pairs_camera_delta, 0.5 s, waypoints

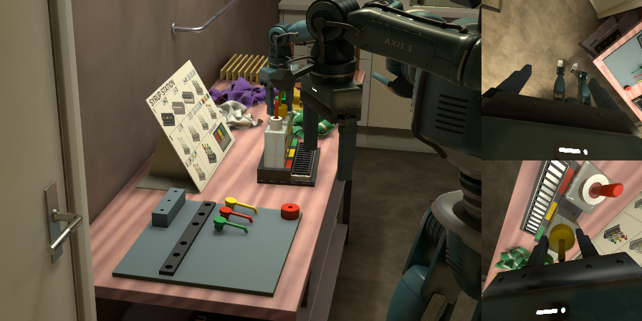R 108 -144 2178, 0 92 39, -82 22 -52, 53. L 128 -6 1166, 0 92 39, -33 -37 87, 110. Base. Camera 884, 0 -92 -39

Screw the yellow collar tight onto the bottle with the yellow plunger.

R: position x=+0 y=+0 z=-1 rotation rx=+0.0 ry=-2.5 rz=-1.0 grip=-10 | L: position x=+0 y=+0 z=+0 rotation rx=+0.0 ry=-0.1 rz=+0.0 | base forward=+0 left=+0 turn_left=+0.0
